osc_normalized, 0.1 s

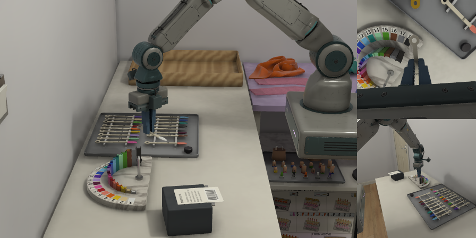R 607 180 122, 0 0 -100, -73 -68 0, 7. Base. Camera 434 1792 806, 5 -93 -37, -100 -5 0

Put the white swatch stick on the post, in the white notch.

[0.023, 0.175, -0.002, 0.003, -0.006, -0.216, 1.00, 0.000, 0.000, 0.000]
